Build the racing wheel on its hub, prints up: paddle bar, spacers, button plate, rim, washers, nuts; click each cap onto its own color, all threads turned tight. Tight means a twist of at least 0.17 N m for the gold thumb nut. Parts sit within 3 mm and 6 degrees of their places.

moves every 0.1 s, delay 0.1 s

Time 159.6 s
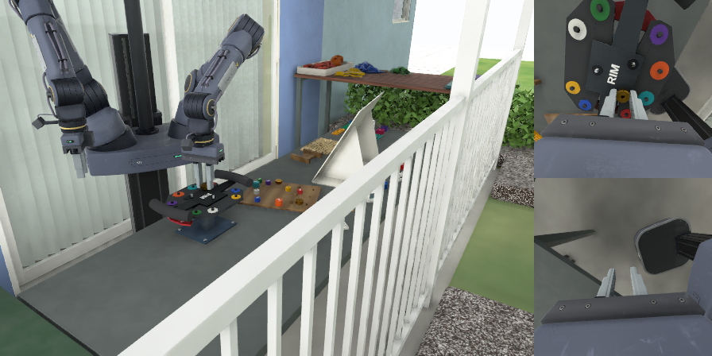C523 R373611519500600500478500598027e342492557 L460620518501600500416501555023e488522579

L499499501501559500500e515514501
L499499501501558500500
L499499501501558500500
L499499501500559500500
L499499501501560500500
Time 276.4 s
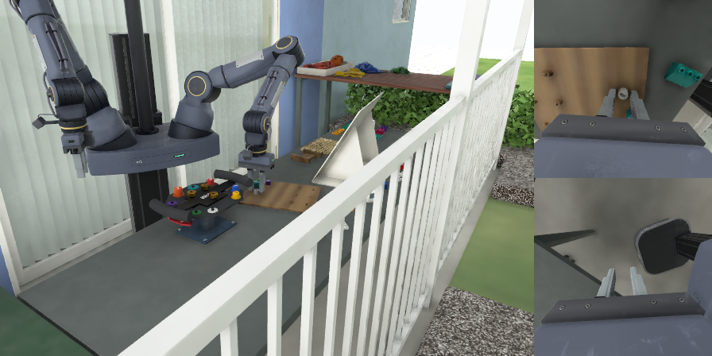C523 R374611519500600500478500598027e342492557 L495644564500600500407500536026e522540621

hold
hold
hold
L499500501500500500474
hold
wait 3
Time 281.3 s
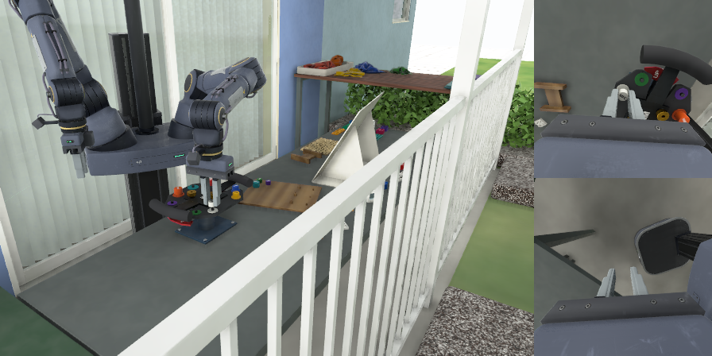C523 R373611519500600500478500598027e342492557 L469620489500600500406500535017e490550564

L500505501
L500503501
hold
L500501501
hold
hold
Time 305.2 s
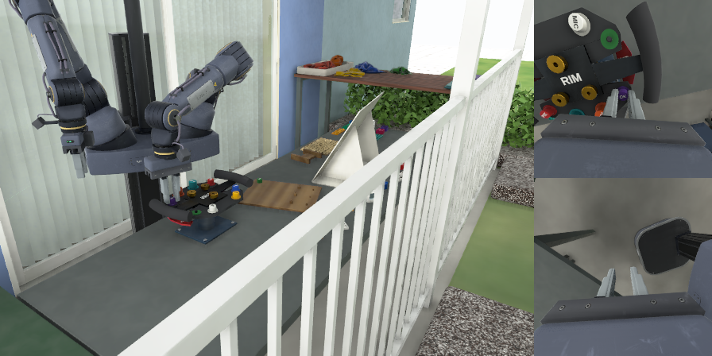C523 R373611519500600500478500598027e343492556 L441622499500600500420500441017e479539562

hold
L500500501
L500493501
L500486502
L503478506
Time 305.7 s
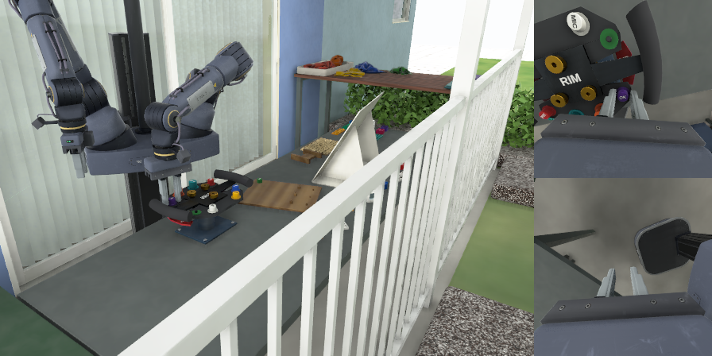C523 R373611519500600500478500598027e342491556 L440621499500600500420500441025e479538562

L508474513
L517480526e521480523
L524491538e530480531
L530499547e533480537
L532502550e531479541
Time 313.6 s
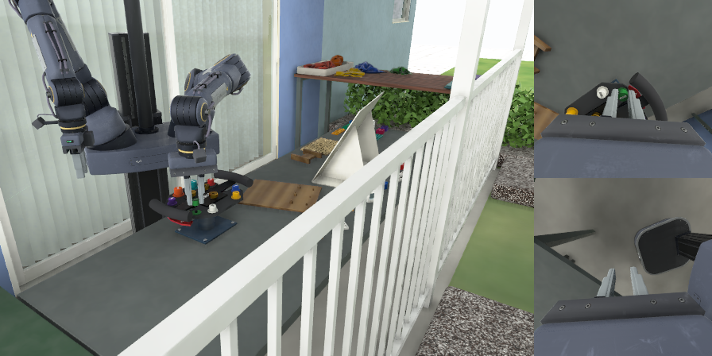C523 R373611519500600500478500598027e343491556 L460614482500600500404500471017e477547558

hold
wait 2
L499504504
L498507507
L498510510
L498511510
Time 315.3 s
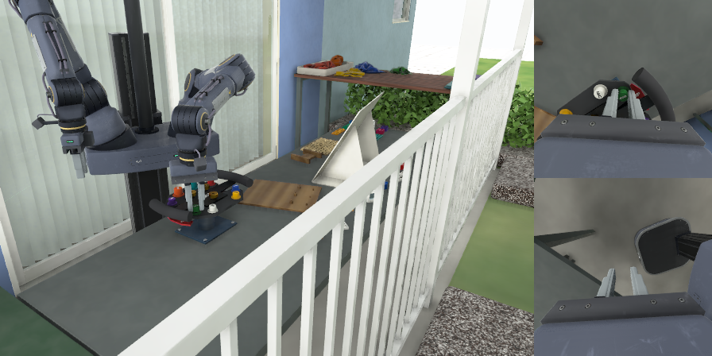C523 R373611519500600500478500598027e343491556 L459620485500600500404500471017e480547559

L502486494
L501491496
hold
hold
hold
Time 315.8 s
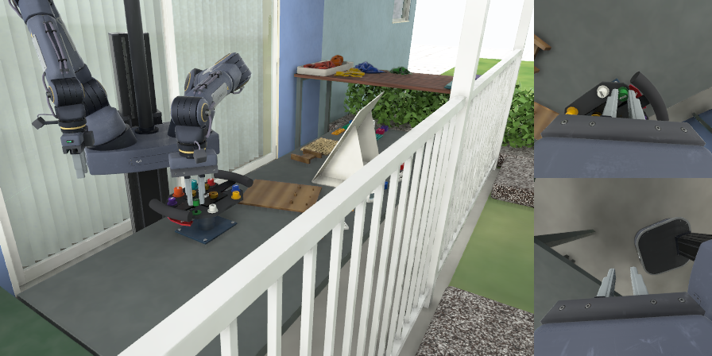C523 R373611519500600500478500598027e343491556 L460615482500600500404500471017e478546558

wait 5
L500500501
hold
L500501502
L499504505500500499500
L499507508
L497510510e508502503
L498512509e508503503
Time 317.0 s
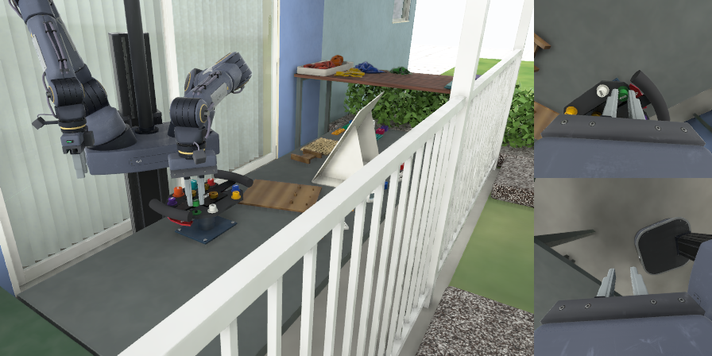C523 R373611519500600500478500598027e343491556 L460616484501600500404501471017e480546559

L498512505
L500509502
L499506501
L500503501
L500502501
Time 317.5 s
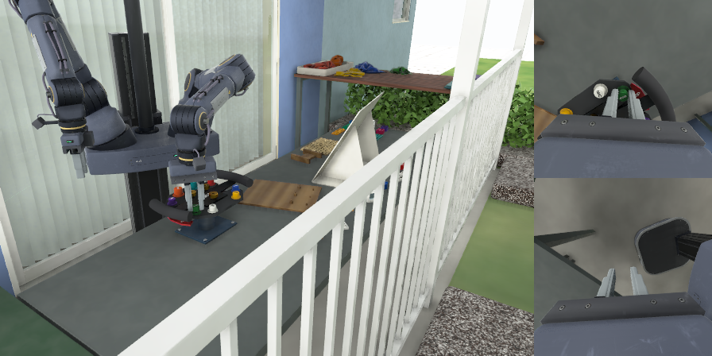C523 R373611519500600500478500598027e343491556 L459621486500600500404500471017e481547559

hold
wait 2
L500501502
L500504502
L500507501
L500508501
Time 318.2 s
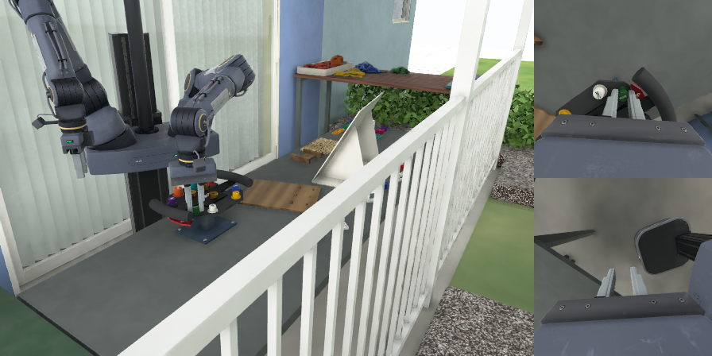C523 R373611519500600500478500598027e343491556 L459622486500600500404500471017e481548559

L500511501
L500513502
L500516502
L500519502
L500520502
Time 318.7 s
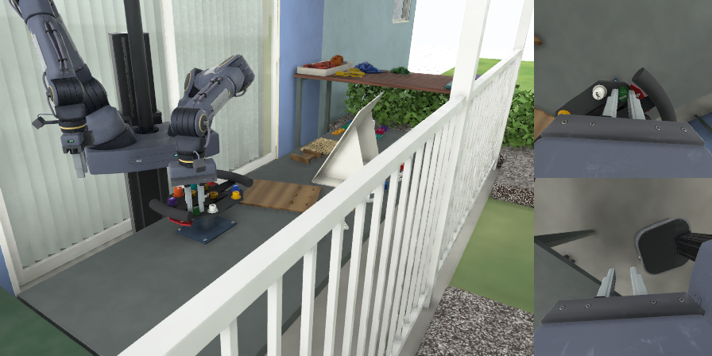C523 R373611520500600500478500598027e343491556 L459622485500600499404500471017e481548559

L500521502
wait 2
L500505501
L500507502
hold
L500505502500500500510
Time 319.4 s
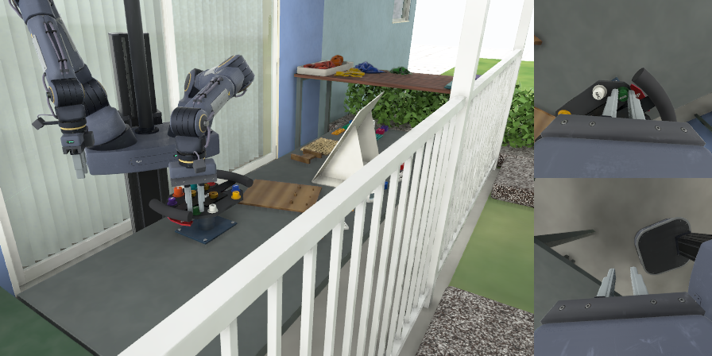C523 R373611519500600500478500598027e343492556 L459622485500600500404500471017e480548559

L500505502500500500508
hold
hold
L500500501
L500494501
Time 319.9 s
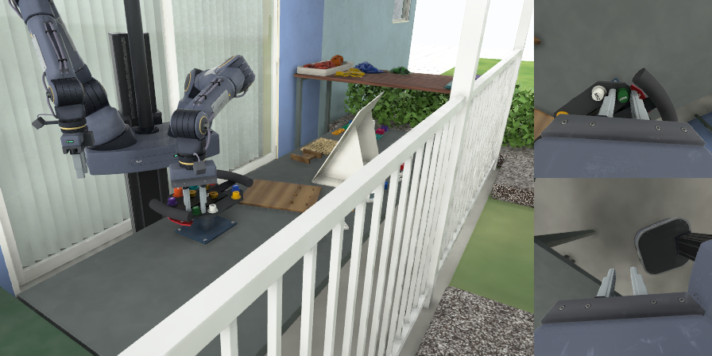C523 R373611519500600500478500598027e343491556 L459623486500600500404500471025e481548559

L500486501
L500473502
L501462504
L504458513
L507461524e515473520
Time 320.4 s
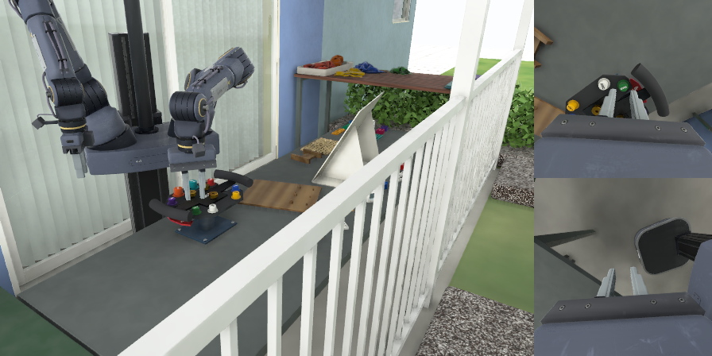C523 R373611519500600500478500598027e343491556 L459608487500600500404500471025e481540562

L511466537e525470530
L513471546e528469537
L514474550
L512477547
L509483536
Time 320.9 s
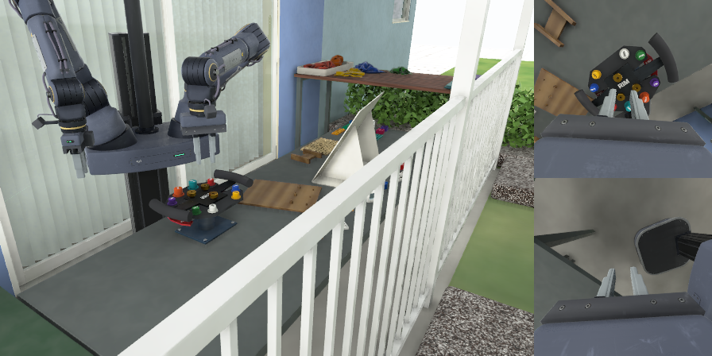C523 R373611519500600500478500598027e343491556 L465593508501600499404500471025e493524581

L506490524
L503496512
hold
hold
hold
hold
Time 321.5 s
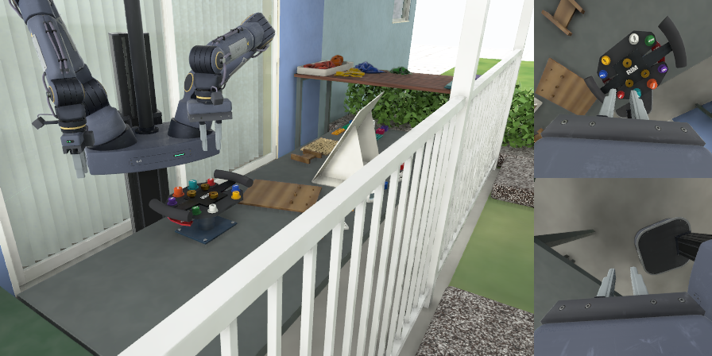C523 R373611519500600500478500598027e343491556 L467590515500600500404500471025e495520587

hold
L499501500
hold
hold
hold
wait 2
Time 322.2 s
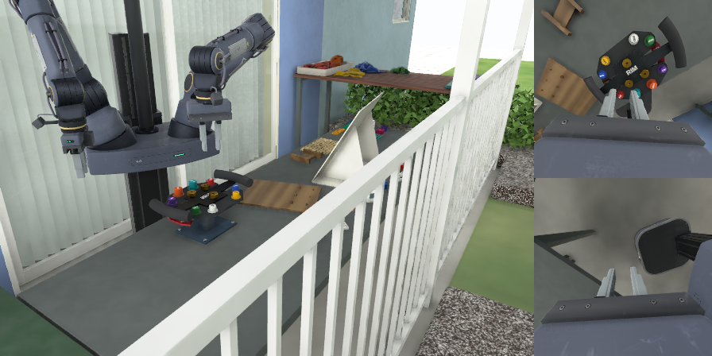C523 R373611519500600500478500598027e343491556 L467590514500600500404500471025e495520587

hold
hold
hold
hold
hold
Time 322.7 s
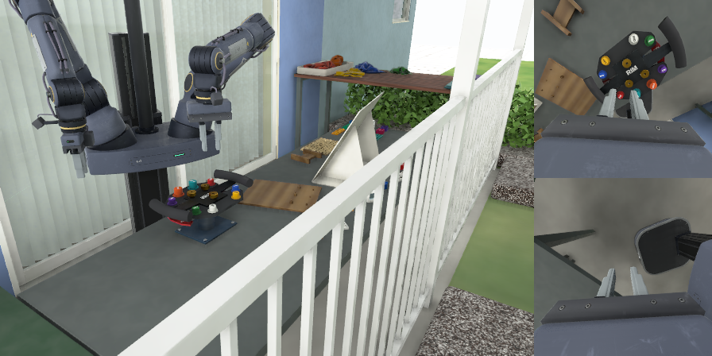C523 R373611519500600500478500598027e343491556 L467590514500600500404500471025e495520587

done
